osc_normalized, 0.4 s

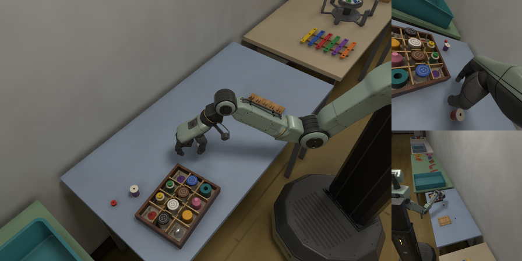R 675 -282 81, 1 -1 -100, 94 -34 1, 29, tips 19 23 148, 20 90 150, 8 52 89, -13 48 80. Base. Camera 916 355 1025, -25 -59 -77, -90 43 -4

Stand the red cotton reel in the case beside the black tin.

[-0.327, -0.207, -0.059, 0.001, -0.002, 0.096, 0.50, 0.000, 0.000, 0.000, 0.000, 0.000, 0.000, 0.000, 0.000, 0.000, 0.000, 0.000, 0.000, 0.000, 0.000, 0.000]
